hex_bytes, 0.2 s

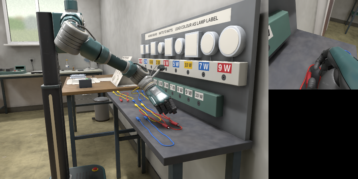R 155 252 809, 47 87 15, 30 0 -95, 10, tips 17 30 106, 18 65 108, 6 43 74, -10 40 66, -21 39 60. Base. Camera 1085, 0 18 98, 100 3 0

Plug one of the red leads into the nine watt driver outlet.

79E7DD79D6CF801A24E71800800800800800800800800800800800800800800800800800800
